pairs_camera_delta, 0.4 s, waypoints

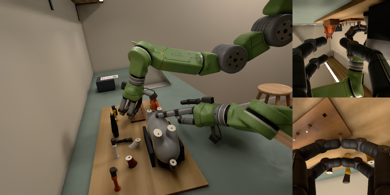R -71 71 702, -23 84 49, -35 40 -85, 0, tips 18 -8 130, 18 7 130, -18 6 129, -18 -6 129. L 111 45 589, -61 -2 80, -77 26 -58, 21, tips 18 4 145, 18 -33 147, -18 -33 146, -18 106 126. Base. Camera 359, -12 -92 -38

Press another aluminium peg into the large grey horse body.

R: position x=-3 y=-18 z=-7 rotation rx=+0.1 ry=+0.1 rz=-0.1 grip=+1 thumb thumb_x=+0 thumb_y=+8 thumb_z=-5 index index_x=+0 index_y=-13 index_z=-7 middle middle_x=+0 middle_y=-13 middle_z=-8 ring ring_x=+0 ring_y=+12 ring_z=-8 | L: position x=+4 y=+12 z=+4 rotation rx=+2.3 ry=+0.9 rz=-3.5 grip=+1 thumb thumb_x=+0 thumb_y=+0 thumb_z=+0 index index_x=+0 index_y=+0 index_z=+0 middle middle_x=+0 middle_y=+0 middle_z=+0 ring ring_x=+0 ring_y=+1 ring_z=-1 | base forward=+0 left=+0 turn_left=+0.0
